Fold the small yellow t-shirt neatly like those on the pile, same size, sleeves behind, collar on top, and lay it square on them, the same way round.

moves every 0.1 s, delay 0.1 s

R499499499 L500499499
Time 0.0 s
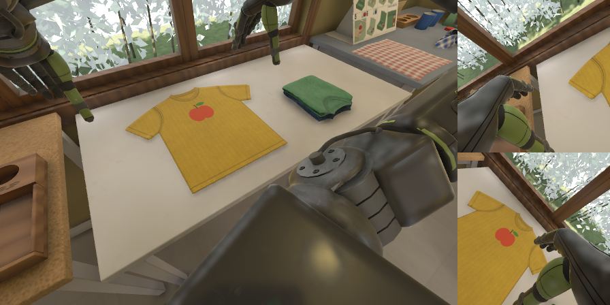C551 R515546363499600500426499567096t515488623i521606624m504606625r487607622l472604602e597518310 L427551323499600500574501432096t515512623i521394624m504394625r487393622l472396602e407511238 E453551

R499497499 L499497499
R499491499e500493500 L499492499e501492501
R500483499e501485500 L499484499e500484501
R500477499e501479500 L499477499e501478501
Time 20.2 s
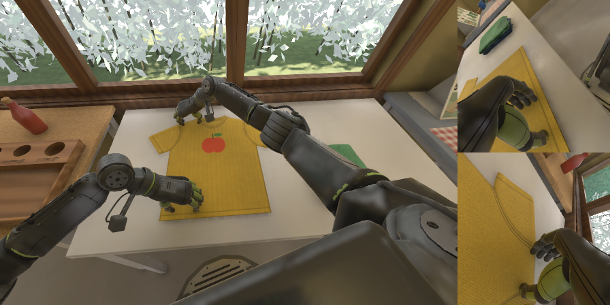C552 R459631393494595531400497492052t515513624i521580625m504581625r488581622l473582609e534578326 L467631299499600500400499492051t515486624i521420626m504419625r488419622l473418609e392596248 E480552

Ri501501500
hold
R501500499t501500501 L501500499
R501501499 L501501499
L501502499
R501502499 L500503499
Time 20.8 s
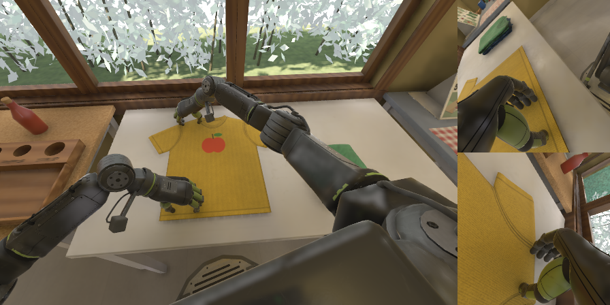C552 R459631393494595531400497492052t515514625i521580625m504581625r488581622l473582609e534578326 L467632299499600500400499492051t515486624i521420626m504419625r488419622l473418609e392596248 E480552

R501503499 L500503500
L500502500
L501502500
Rt501500500 L500503500
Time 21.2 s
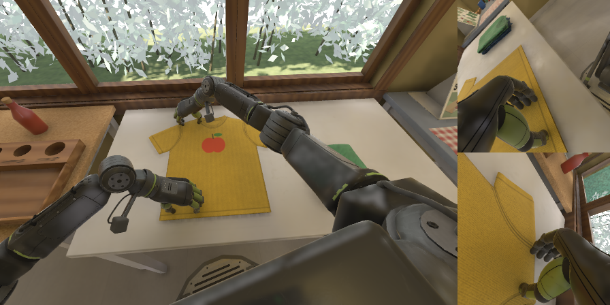C552 R459631393494595531400497492052t515513625i521580625m504581625r488581622l473582609e533578326 L467633299499600500400499492051t515486624i521420626m504420625r488419622l473418609e392597248 E480552

Ri499500501
Rt502499499
Lt500500501
Ri500501500
hold
L500502499t499501500
hold
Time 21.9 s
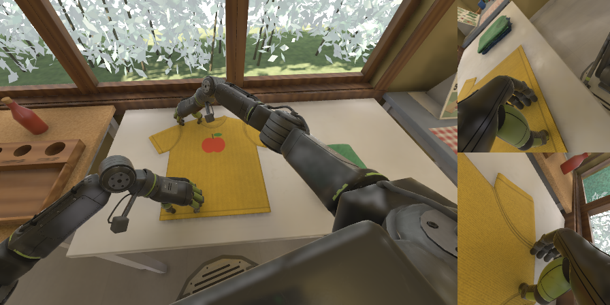C552 R459631393494595531400496492052t515513624i520580626m504581625r488581622l473582609e533578326 L467633299499600500400499492051t515486625i521420625m504420625r488419622l473418609e392597248 E480552

R501503499t501500501i501501500
hold
Ri501501499 Li500499500
hold
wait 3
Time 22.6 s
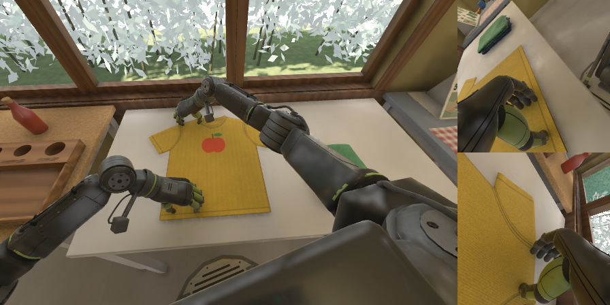C552 R459631393495595531400497492052t515513624i521580625m504581625r488581622l473582609e533578326 L467633299499600500400499492052t515486625i521420625m504420625r488419622l473418609e392597248 E480552

R501503499500500499500
R501503499500500498500i500501501
R501503499500500498500
Rt502501500
R502503500 Lm499499501
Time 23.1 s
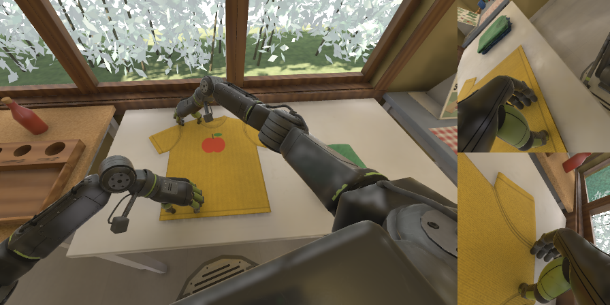C552 R459631393496595531400499492052t515513625i521580625m504581625r488581622l473582609e532578326 L467633299499600500400499492052t515486625i521420625m504420625r488419622l473418609e392597248 E480552

hold
L500503500t499501499
Rt500500499 Lm500499500
L500502500
Lt500501500
Rt499500500i501501500
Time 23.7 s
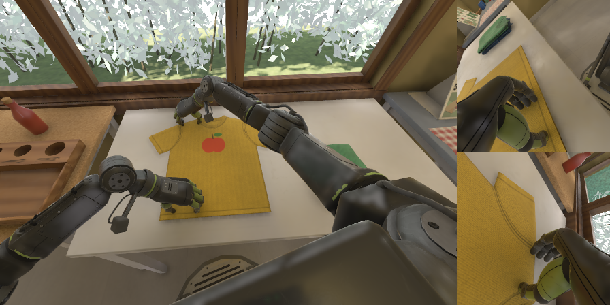C552 R459631393496595531400498492052t516514624i521580625m504581625r488581622l473582609e532578326 L467633299500600500400500492052t515487624i521420625m504420625r488419622l473418609e392597248 E480552

hold
Lm500498501
Rt500505501i500496501m500495500r500495500l500495500 Lt500495501i500505500m500504501r500505500l500505500
R502503499500500500500i500495500 Lm500505500
Rm500495500r500495500l500495500 Li500505500m500505500r500505500l500505500
Rt500504500i500494500m500495500r500495500l500495500 Lt500495500i500505500m500506500r500505500l500505500
